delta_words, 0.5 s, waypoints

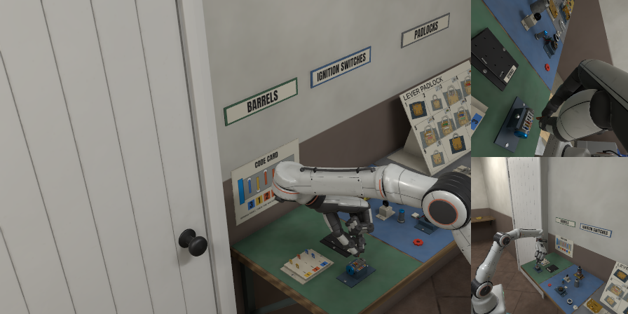R 247 1056 1313, 30 88 -36, 82 -4 57, 0, tips 21 57 177, 23 76 178, 9 63 95, -14 59 84, -31 58 76. Base. Camera 1144, -4 49 87, 100 8 0

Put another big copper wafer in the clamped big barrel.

R down 11 tipaway 0t500505499i501496499m500499501r500501500l501500501 B500500500
